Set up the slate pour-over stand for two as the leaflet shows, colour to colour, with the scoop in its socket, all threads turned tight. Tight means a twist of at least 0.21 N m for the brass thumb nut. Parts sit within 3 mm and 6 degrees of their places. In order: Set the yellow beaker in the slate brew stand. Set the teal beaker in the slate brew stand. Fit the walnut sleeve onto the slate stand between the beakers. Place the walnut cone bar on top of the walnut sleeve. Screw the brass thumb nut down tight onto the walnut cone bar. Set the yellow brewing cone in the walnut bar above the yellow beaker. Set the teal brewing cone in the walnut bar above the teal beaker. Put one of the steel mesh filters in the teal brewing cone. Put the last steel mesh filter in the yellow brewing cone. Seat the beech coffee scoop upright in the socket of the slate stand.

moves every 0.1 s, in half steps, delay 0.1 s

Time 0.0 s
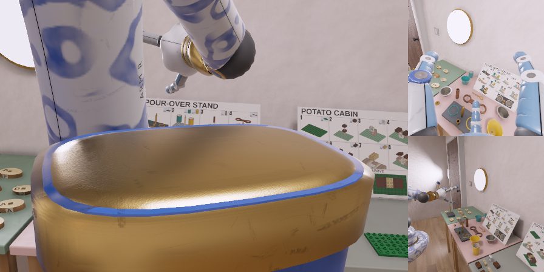C518 R480516433456507590586533539142t500418647i571541647m429541647e477481309

hold
B501502498
B505509494
B511518488
B516527481
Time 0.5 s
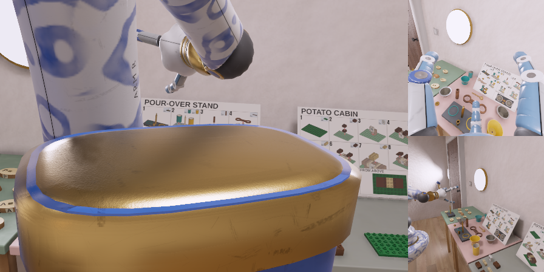C518 R478516434458507590586533538142t500418647i571541647m429541647e472480310

B521535475
B525541471
B529547466
B532553462
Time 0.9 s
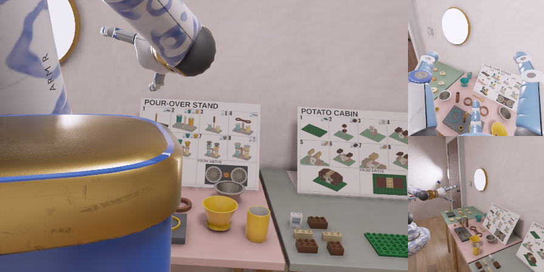C518 R468516438466507594589533530142t500418647i571541647m429541647e451480315

B535556460
B536558459
B536558459
B536557459
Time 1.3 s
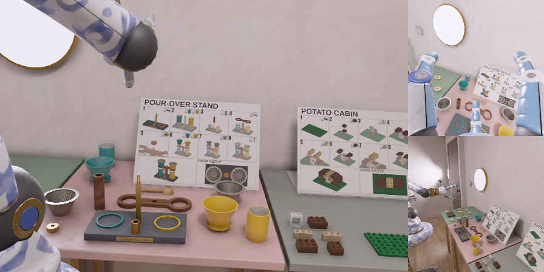C518 R454516445477507597592533519142t500418647i571541647m429541647e422481325

B534555461
B531551464
B528546467
B525540472
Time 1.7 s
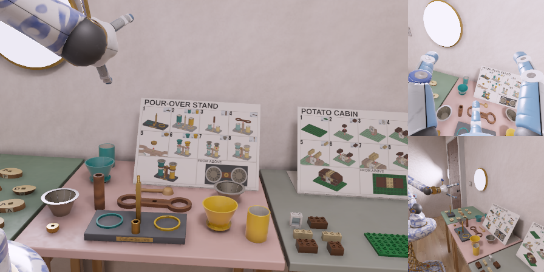C518 R442516453488507599594533509142t500418647i571541647m429541647e398481337

B520533477
B514524483
B509515489
hold
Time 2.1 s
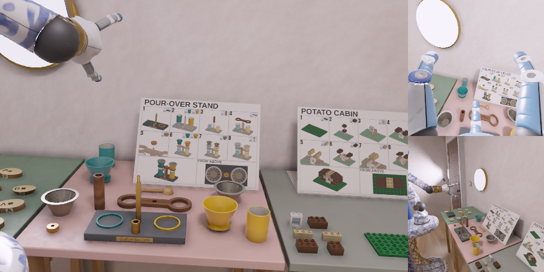C518 R436516458494507600594533504142t500418647i571541647m429541647e386481344

hold
hold
hold
hold
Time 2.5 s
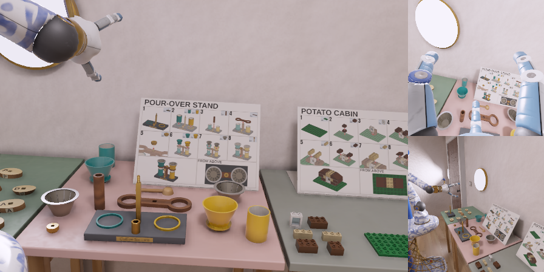C518 R436516458494507600594533504142t500418647i571541647m429541647e386481344

hold
hold
hold
R519508496499500498500t500503500i498499500m502499500
R540520493496500498500t500508500i493496500m507496500
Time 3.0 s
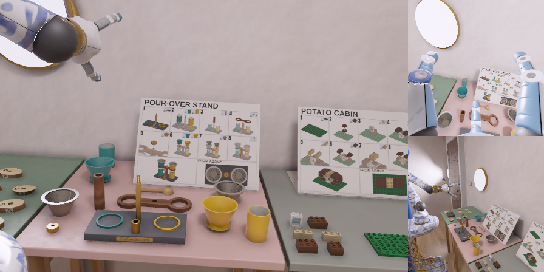C518 R437516458494507600594533504142t500418647i571541647m429541647e386480345

R560540492492502493500t500512500i490494500m510494500
R573556490488504488500t500510500i491495500m509495500
R579566489485504486500t500508500i491495500m509495500
R581570488484504484500t500506500i491495500m509495500
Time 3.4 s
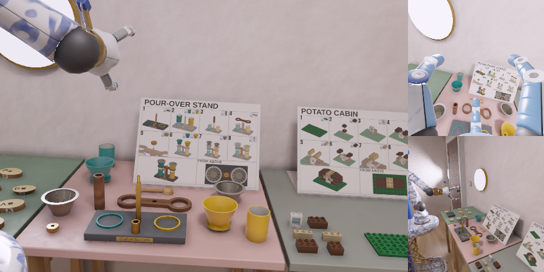C518 R450526455496514599596527500122t500431647i560535647m440535647e395477357

R581570488481504483500t500505500i491495500m509495500
R579570489480502482500t500506500i491495500m509495500
R579570489480502482500t500507500i491495500m509495500
R579570489480502482500t500507500i497498500m503498500
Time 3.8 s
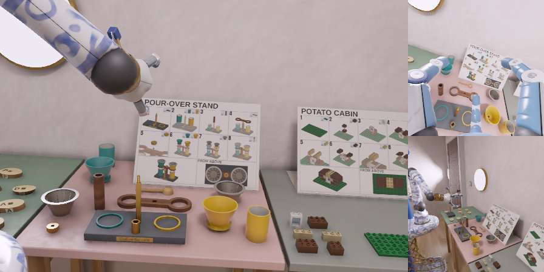C518 R467541453500527596599514497101t500438647i549528647m451528647e408476373

R579570489477502481500t500508500i497498500m503498500
R578570487477502481500t500508500i497498500m503498500
R578570487477502481500t500502500i491495499m509495499
R579570489477500481500t500497500i499499500m501499500
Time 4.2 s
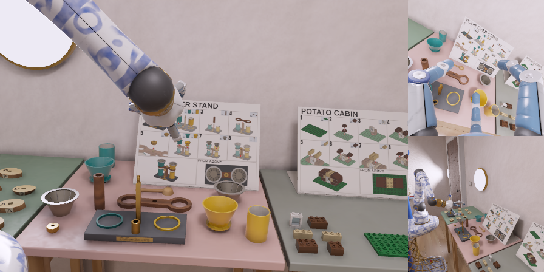C518 R484557450505542591600499495087t500448647i544526647m456526647e420480386

R578570491476500482500t500502500i501500500m499500500
R577570490476500482500i502501500m498501500
R577570490476498482500i501501500m499501500
R577572490477498481500
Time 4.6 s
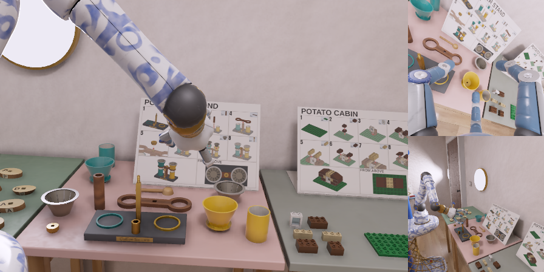C518 R501573447510556582599485498084t500449647i543525647m457525647e433489397

R578572491478498483500
R577570490478498485500
R578570491479498487500
R577570492480498486500
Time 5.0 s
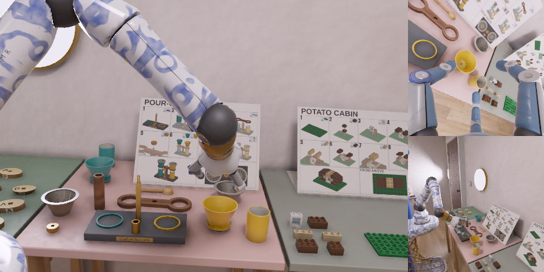C518 R519589445514568572597475505084t500450647i543525647m457525647e446500405

R575570493483498487500
R571568495487498489500
R556556500492500493500
R536540507495500496500
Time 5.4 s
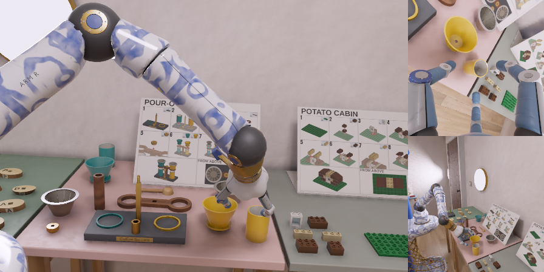C518 R534604443517575564594469512084t500450647i543525647m457525647e457514409

R519518505
hold
R500498500
hold
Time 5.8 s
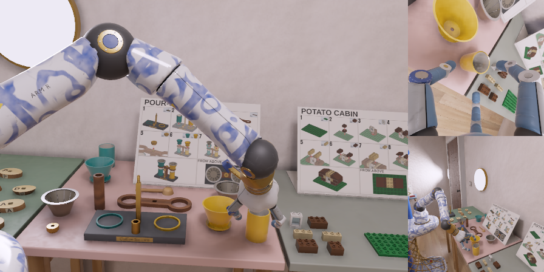C518 R538608444518576563594468512084t500450647i543525647m457525647e458516409

hold
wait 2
R499498503
hold
R500498500
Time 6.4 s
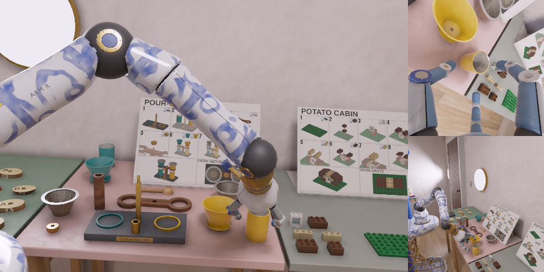C518 R538608444518575563594467512084t500450647i543525647m457525647e458516409

hold
hold
R502512511
R505524520
R509530527500502500500
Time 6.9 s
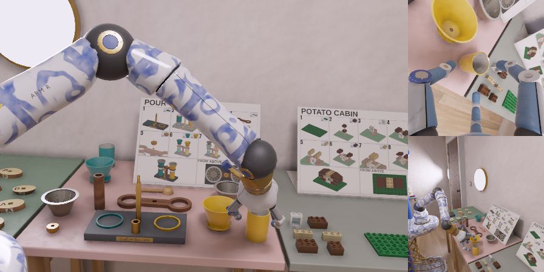C518 R539611447518576563594468512084t500450647i543525647m457525647e459518410

R508532530
R509532532
R508532530t500502500i498499500m502499500
R508528525t500508500i493496500m507496500
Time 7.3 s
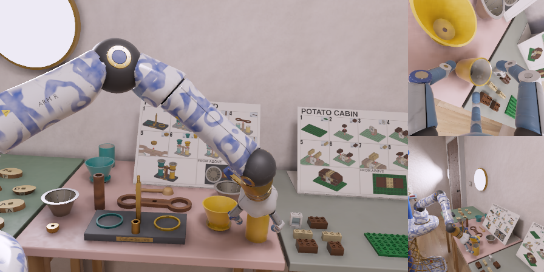C518 R540617453518576563594468511083t500450647i543525647m457525647e461525413

R506522522t500512500i490494500m510494500
R503514512t500512500i490494500m510494500
Rt500513500i489494500m511494500
R500500500t500500499i499500500m511494500
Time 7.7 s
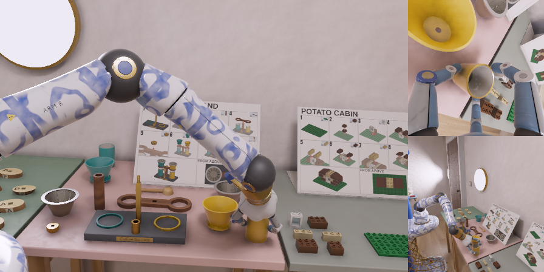C518 R541620456519576563594467511062t500462648i534520647m467519647e462528414

Rt500504498i495496498m504498498
R502498499t500507497i492494497m506495497
R502492492m505496497e498500504
R499486482i492496498
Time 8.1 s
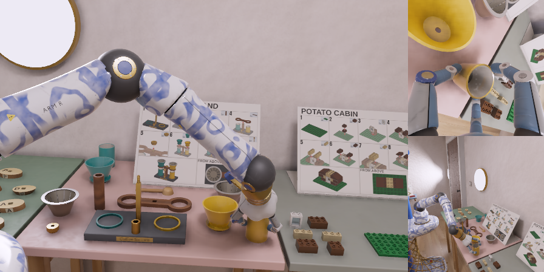C518 R541620455519576563594467511061t500462646i534519646m467519647e462528414

R472486468500496500500t500507499
R443488454500492500500i495497499m507495498
R422482458500490500500
R410476469501488502500
